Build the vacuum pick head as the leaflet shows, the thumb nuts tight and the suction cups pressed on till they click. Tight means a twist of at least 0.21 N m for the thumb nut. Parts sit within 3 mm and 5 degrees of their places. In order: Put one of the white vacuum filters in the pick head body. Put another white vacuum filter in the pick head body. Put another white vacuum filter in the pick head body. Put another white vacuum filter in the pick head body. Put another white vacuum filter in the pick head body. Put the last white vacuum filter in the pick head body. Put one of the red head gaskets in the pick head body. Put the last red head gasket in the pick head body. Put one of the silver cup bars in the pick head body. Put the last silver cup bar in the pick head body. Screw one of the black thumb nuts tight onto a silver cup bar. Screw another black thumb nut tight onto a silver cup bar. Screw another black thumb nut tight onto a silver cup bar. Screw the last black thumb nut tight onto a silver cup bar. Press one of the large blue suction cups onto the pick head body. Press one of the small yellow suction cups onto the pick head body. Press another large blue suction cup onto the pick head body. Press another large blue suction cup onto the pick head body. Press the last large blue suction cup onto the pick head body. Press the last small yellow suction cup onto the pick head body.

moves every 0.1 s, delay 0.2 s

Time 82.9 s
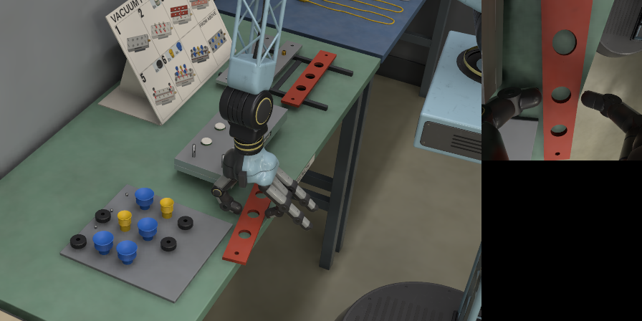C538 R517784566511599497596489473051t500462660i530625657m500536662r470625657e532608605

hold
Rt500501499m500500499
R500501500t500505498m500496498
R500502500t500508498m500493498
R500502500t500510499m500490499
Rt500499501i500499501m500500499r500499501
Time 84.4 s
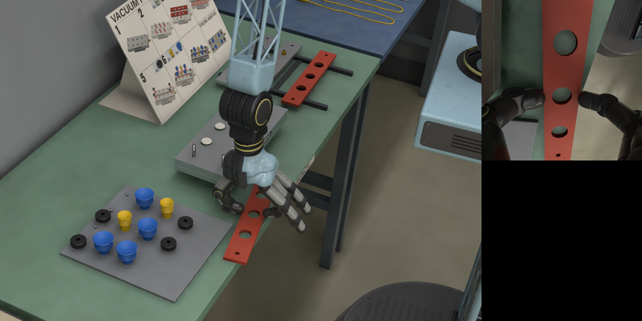C538 R517784566511599497596489473041t500467658i530612667m500531660r470613666e532608606

R501475501i500494503m500485494r500494503
R501466500t500510496i500494503r500493504
R500460500i500494503m500484493r500493504
R499456503500501500500t500510496i500495503m500483492r500495503
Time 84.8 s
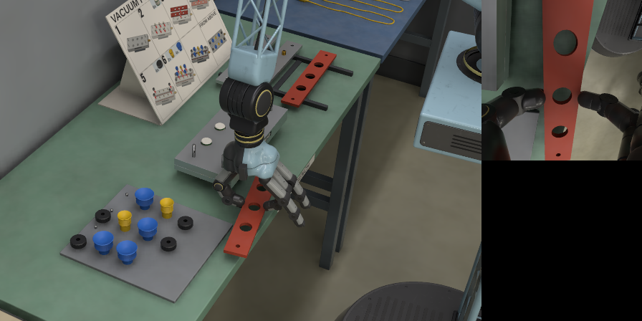C538 R517777567511599497596489473041t500467658i530606671m500531661r470606670e535603608

R500458509500502499500t500511496i500495503m500482492r500496502
R499469524499503499500i500496502r500496502
R497483539499504500500
R496493547500505500500i500497501r500497501
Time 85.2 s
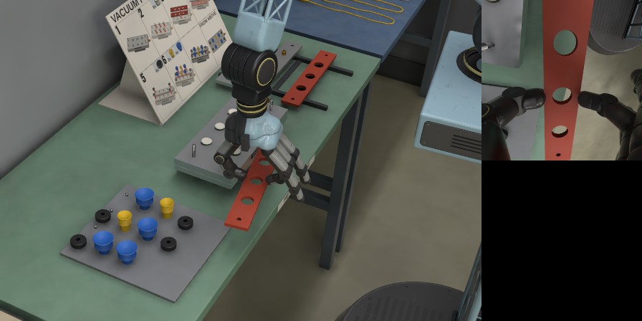C538 R517759568511599497595489471040t500467658i530599674m500531661r470599674e547590615

R497498548500505499500
R497500547500505499500
R497501548500505500500
R497500547500505500500
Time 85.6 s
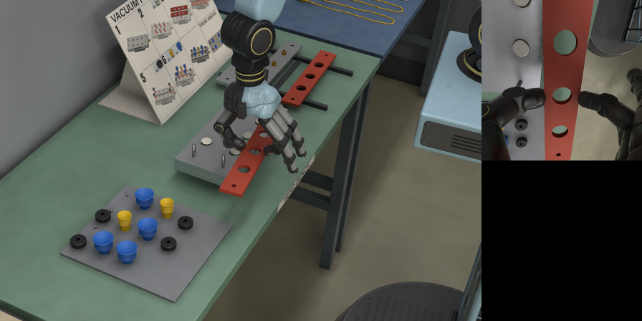C538 R516754587511599496593489465040t500467659i530595676m500531661r470595676e555587629

R497500545500505500500
R497500539
R498502531500502500500
R498505519
